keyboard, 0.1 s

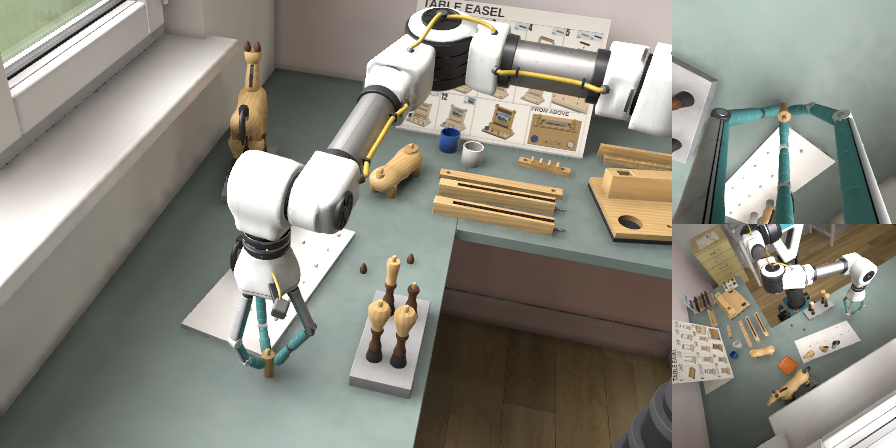R -61 756 688, 0 100 0, -97 0 25, 13, tips 0 -13 198, 11 7 198, -11 7 198. Base. Camera 1535, 3 60 80, 100 -5 0

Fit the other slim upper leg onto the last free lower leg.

> z7
